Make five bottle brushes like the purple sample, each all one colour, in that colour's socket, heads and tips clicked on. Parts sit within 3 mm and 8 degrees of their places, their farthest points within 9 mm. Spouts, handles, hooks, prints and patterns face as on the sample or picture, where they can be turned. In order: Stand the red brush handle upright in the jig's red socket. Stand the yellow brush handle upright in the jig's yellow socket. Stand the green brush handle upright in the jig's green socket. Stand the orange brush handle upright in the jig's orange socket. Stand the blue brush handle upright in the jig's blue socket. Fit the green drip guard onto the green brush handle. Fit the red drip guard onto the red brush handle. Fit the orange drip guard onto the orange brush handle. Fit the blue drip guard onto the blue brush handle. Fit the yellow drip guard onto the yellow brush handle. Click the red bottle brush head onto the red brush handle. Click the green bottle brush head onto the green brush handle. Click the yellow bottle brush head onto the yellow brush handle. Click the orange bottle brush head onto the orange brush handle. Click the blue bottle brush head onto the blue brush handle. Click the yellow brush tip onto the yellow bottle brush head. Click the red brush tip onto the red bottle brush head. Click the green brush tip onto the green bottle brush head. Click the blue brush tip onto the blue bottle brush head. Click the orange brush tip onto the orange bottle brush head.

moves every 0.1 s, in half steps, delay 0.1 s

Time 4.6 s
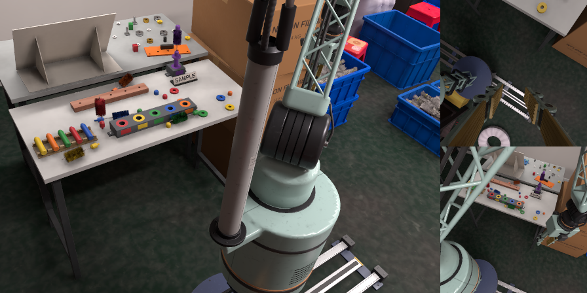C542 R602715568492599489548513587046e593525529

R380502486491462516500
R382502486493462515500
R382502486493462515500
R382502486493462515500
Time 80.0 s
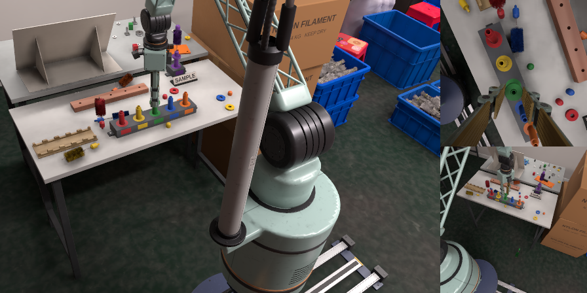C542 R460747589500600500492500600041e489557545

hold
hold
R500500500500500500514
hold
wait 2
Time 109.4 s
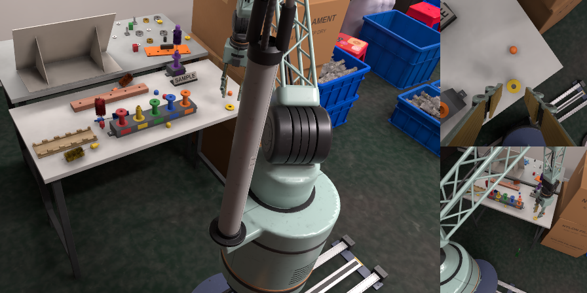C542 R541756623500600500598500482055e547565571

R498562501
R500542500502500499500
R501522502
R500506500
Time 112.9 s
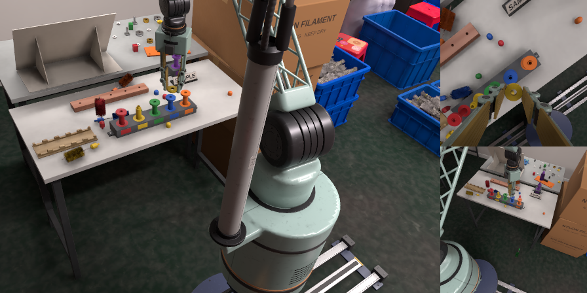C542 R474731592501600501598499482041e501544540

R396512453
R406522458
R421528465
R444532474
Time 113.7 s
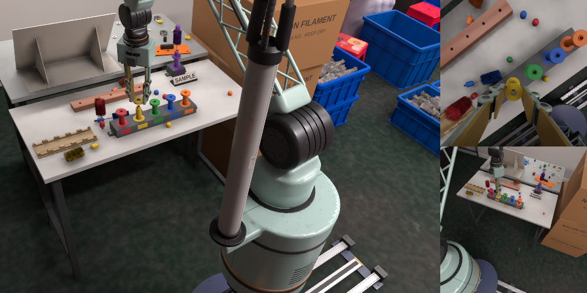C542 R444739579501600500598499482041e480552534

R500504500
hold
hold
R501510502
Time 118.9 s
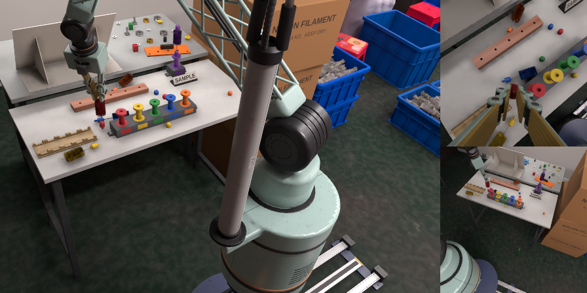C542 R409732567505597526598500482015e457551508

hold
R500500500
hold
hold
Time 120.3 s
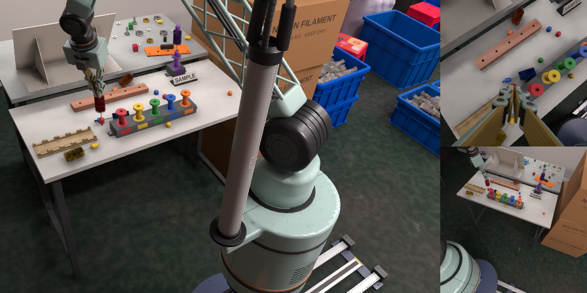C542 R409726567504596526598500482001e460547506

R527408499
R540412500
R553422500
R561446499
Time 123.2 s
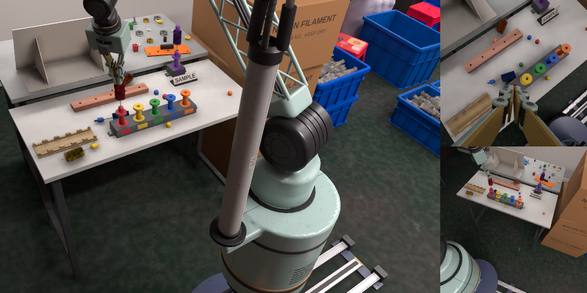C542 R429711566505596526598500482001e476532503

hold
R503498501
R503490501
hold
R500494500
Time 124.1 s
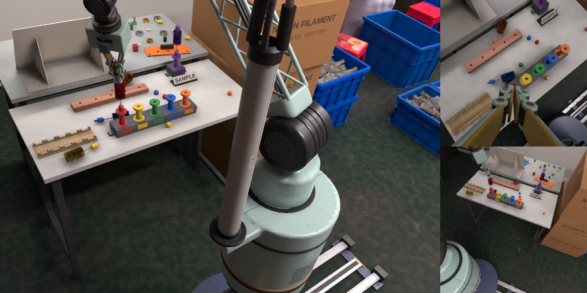C542 R429710566505596526598500482001e477531502

R500504500
R500510500
hold
hold
hold
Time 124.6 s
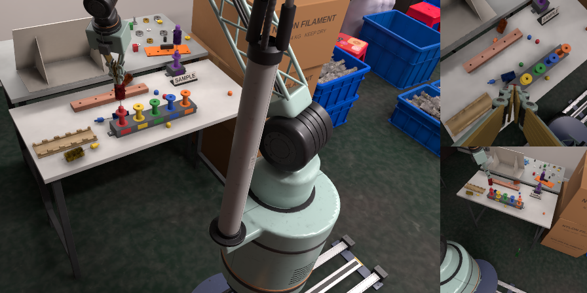C542 R429711566505596526598500482001e477532503

R500500500500500500510
R500500500500500500509
hold
hold
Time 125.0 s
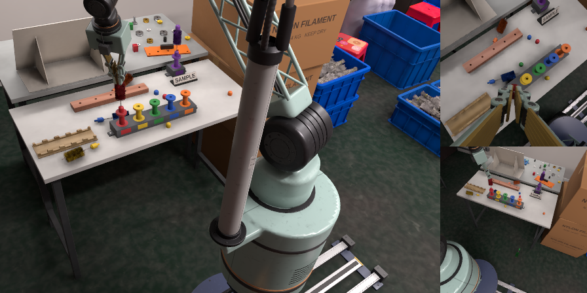C542 R429711566505596526598500482013e477532503

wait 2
R500482500500500500533
R504464501
R529450498499504503500
R558456496494508507500
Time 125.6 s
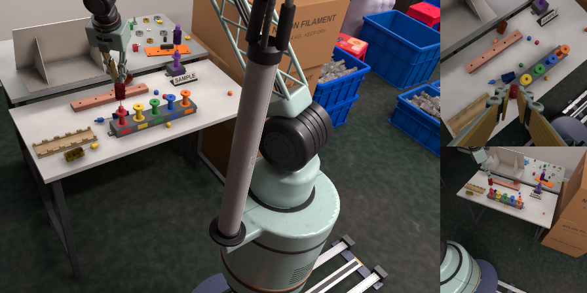C542 R429707566505596526598500482024e479530501

R587478494489516510500
R606502493483524512500
R610528492480528514500
R612536491478530515500
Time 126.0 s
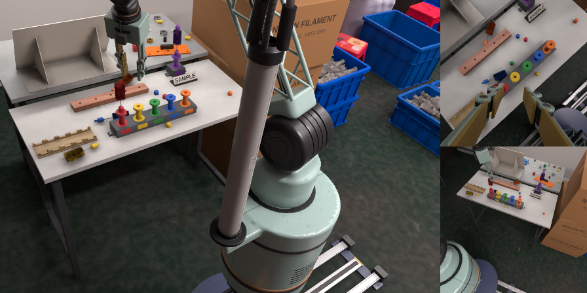C542 R445702565500598520596505472048e492522502

R608546488477530513500
R602554488476530511500
R597562486477530508500
R593566485479530508500
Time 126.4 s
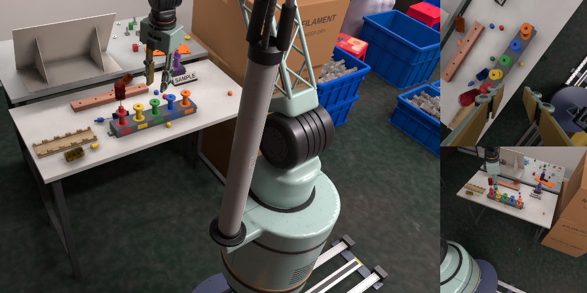C542 R467711563493600506587509451048e505522514

R590572484479530506500
R586578484479530506500
R580584486481530505500
R577588485482530504500
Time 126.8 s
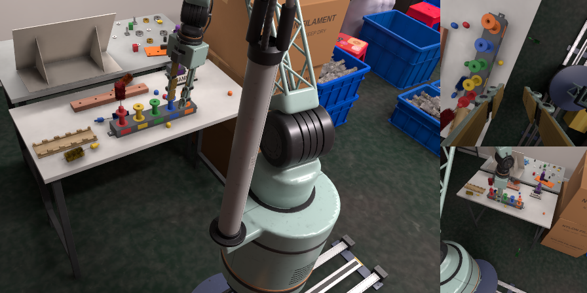C542 R485726560486599493574506433048e514531531

R572590487484532502500
R569594490483532500500
R564596494485530499500
R561600497487530498500
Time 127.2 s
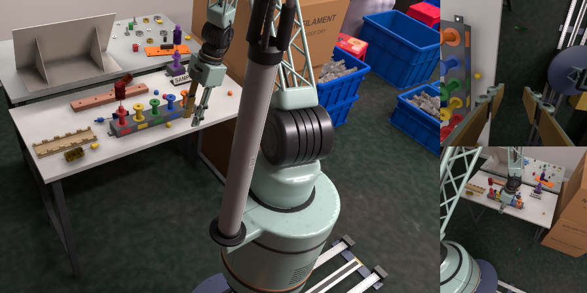C542 R500744557481597485557498418048e523546552

R557602498489532498500
R556602501490532497500
R553602504492532496500
R550602507494532496500
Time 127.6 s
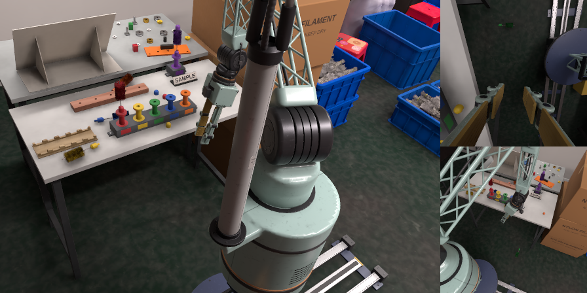C542 R512766557477595480537489408048e533567570

R547604513494534496500
R544604516496534495500
R543604518498534494500
R542604521499534492500
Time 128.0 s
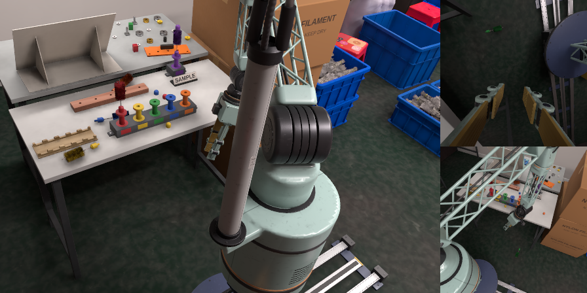C542 R522787559474594479514483403048e543590584

R541604524502534493500
R539604526502534493500
R538606529504534492500
R536606529505536492500
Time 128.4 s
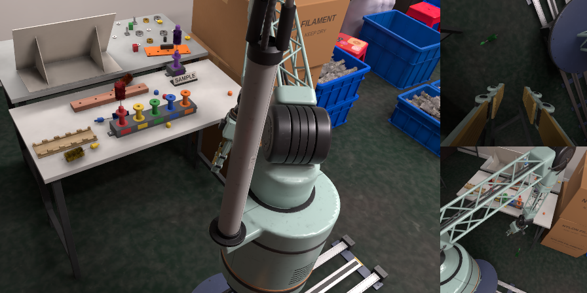C542 R531810562473595484490480402048e553613593

R534606528508536493500
R534604530509536495500
R533606531511536494500
R531606533512538493500
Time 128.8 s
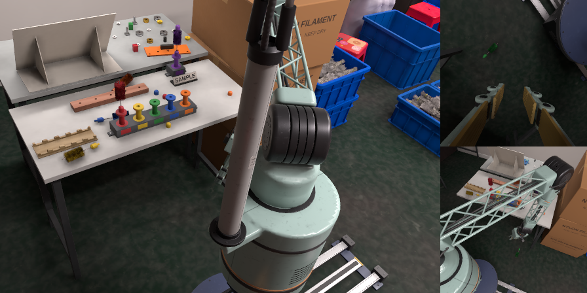C542 R538832567473596492465483408048e561635597

R531608533512538493500
R533606531513538495500
R529606532515538495500
R529606532516538496500
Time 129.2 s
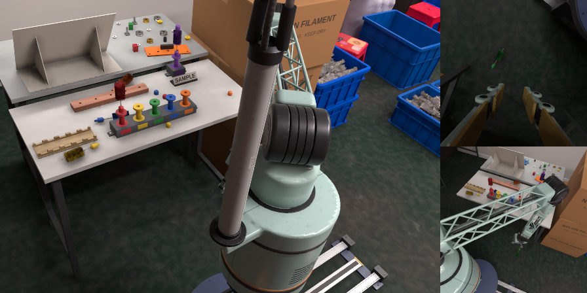C542 R545854573475597504442488419048e567658598

R527608533518538496500
R526606531518538498500
R521596529516534498500
R517584524515526499500
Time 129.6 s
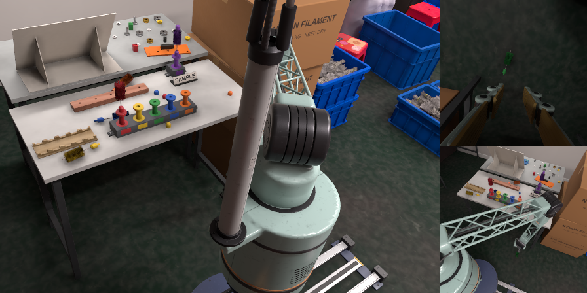C542 R551877579479596518423495437048e570682596

R511564519512518498500
R507548512
R503528508506504498500
R499518504
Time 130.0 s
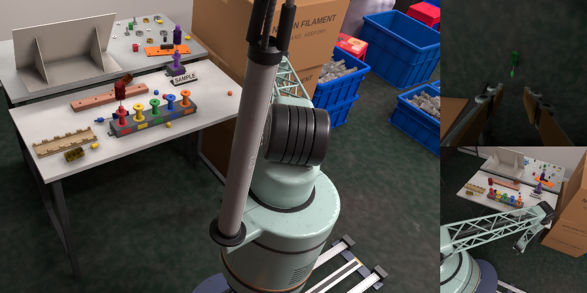C542 R554891583482595526415499448048e571697592

hold
R499502503
hold
hold
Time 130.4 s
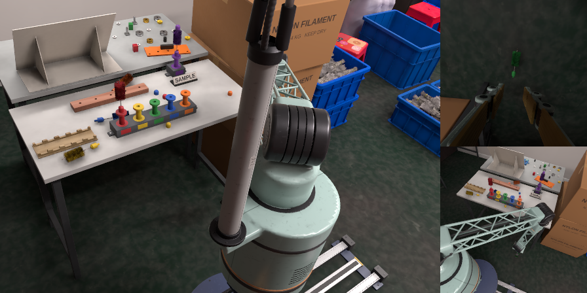C542 R554894583483595528414500448048e570700591

hold
R500506500
R500516500e498514501
R500528500e498526501
R500538500e500538500
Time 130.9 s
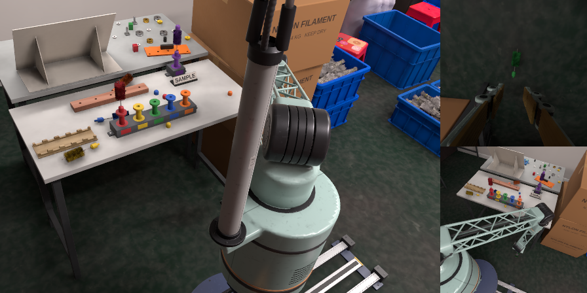C542 R554895583483595528414500448048e570701591

R501546502500500500500e499544498
R500548500e499546498
R500544500e500544500
R499542498e500542500
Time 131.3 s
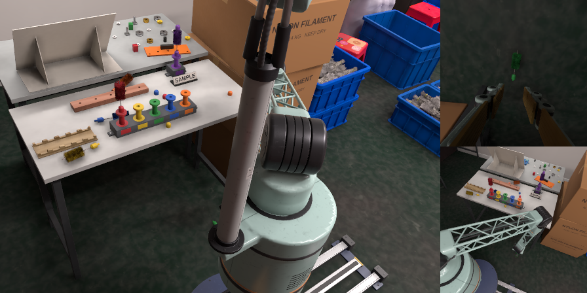C542 R554904583483595527415500448048e570710591

R499542498e500542500
R500540500e500542500
R500542500e500542500
R500542500e500542500
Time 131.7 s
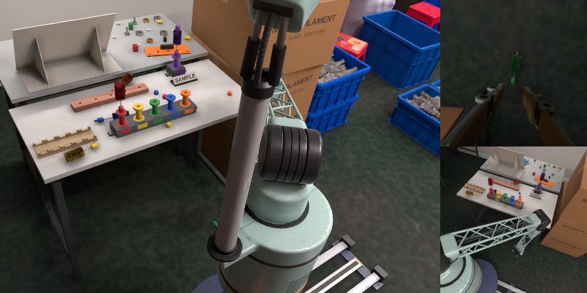C542 R554913583483595528414500448048e570719591

R500540500e500540500
R500538500e500538500
R500538500e500538500
R500538500e500538500
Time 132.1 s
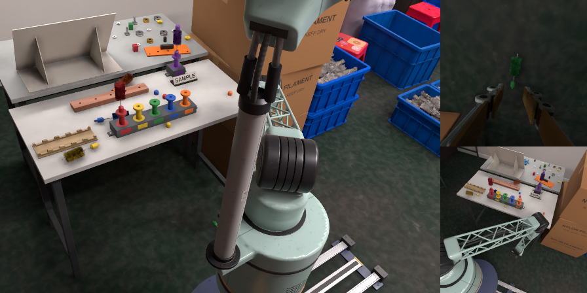C542 R554921583483595528414500448048e570727591

R500540500e500540500
R500538500e500538500
R500538500e500538500
R500538500e500538500
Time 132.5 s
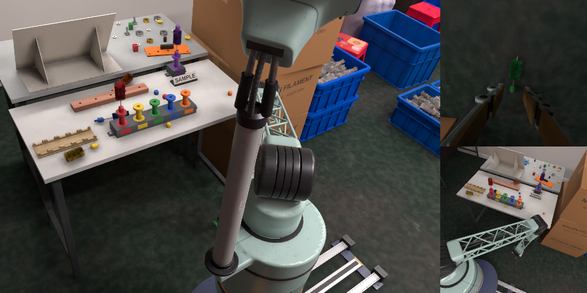C542 R554929583483595527414500448048e570735591

R500538500e500538500
R500536500e500538500
R500536500e501536502
R500538500e501538502
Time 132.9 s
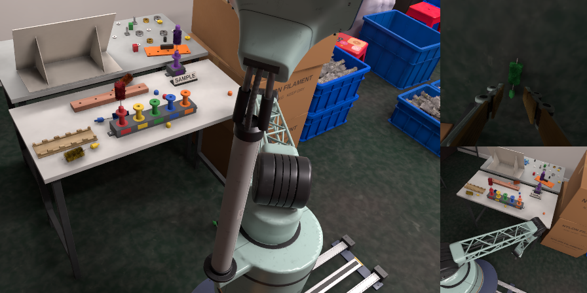C542 R554937583483595528414500448048e570743591

R500532500e499534504
R500520500
R500510500
hold
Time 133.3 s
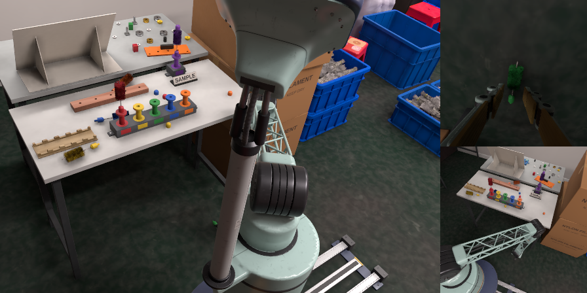C542 R554943583483595528414500448048e570750591

hold
hold
R503522497
R506542493497500499500
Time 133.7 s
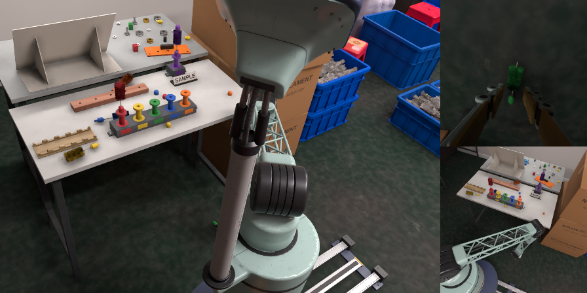C542 R554944583483595528414500448048e570750591

R504556492
R501550497
R499536498
R499520498
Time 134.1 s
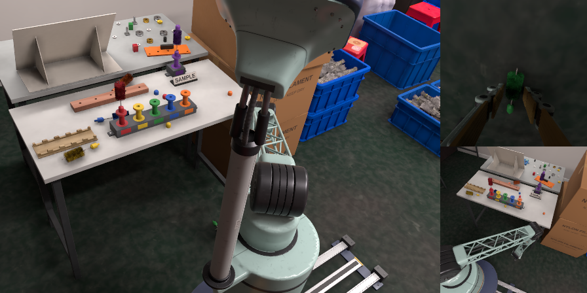C542 R555953582483595526415499448048e570758588

R501508502
hold
hold
hold
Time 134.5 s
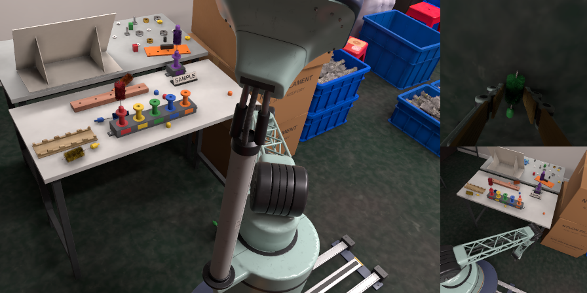C542 R555956582484595526415500448048e570761587

R499500498500500500482
hold
R500500500
hold
hold
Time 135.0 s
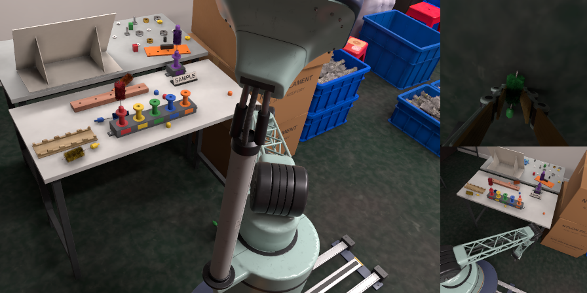C542 R555956582484595527415500448033e570761587

R500500500500500500495
hold
hold
R500498500
R500490500
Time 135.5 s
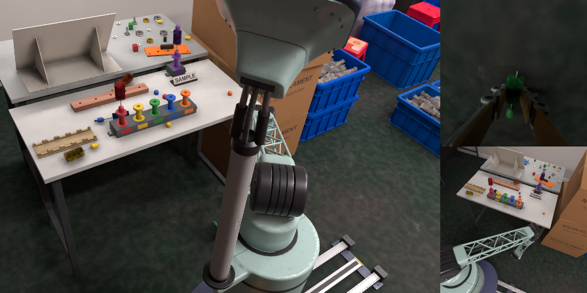C542 R555956582484595526415500448033e570761587

R500478500e498478501
R500466500e498466501
R501454502e498454501
R500450500e499450503
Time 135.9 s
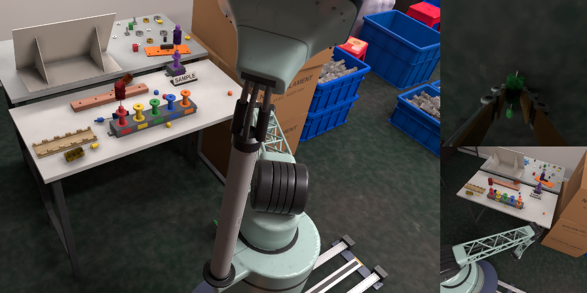C542 R555951582484595527414500448033e570757588

R501444502e499446503
R500452500e500450500
R500452500e500452500
R500454500e500454500
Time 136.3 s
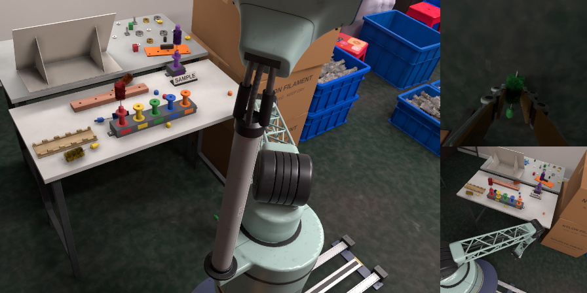C542 R555942582484595527414500448033e570746588

R500454500e500454500
R500456500e500456500
R500458500e500458500
R500458500e500458500
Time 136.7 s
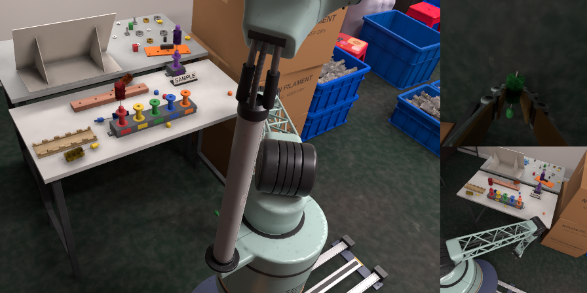C542 R555931582484595527414500448033e570737588

R500456500e500456500
R500454500e500454500
R500458500e500456500
R500460500e499460498
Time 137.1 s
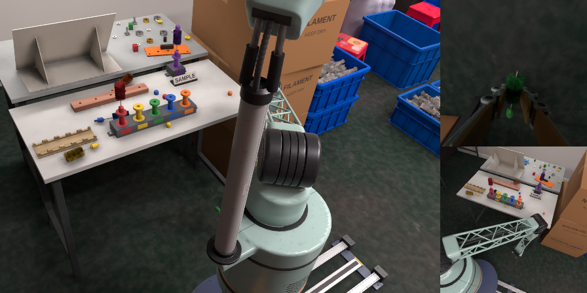C542 R555922582484595527414500448033e570727588

R500458500e500458500
R500456500e500458500
R500458500e500458500
R500460500e499460498
